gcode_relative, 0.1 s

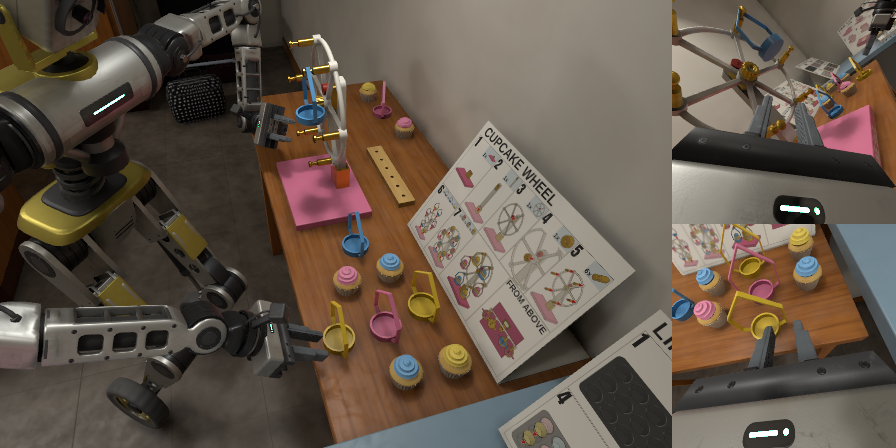R 587 -142 80, 61 51 -61, 64 -77 -1, 27. L 284 324 156, 84 -43 33, 2 -59 -81, 32. Base. Camera 786 -503 768, -30 65 -70, 91 41 0

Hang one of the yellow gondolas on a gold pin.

T1 G91 G1 X1.1 Y0.7 Z-0.8
